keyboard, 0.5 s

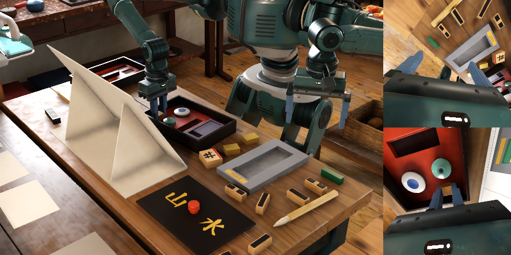R -114 717 1289, -1 100 1, -71 0 -70, 21. L 277 576 995, 0 100 -1, -96 0 28, 110. Base. Camera 745, -1 51 86, 100 2 0

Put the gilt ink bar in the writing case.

R> r10 z11
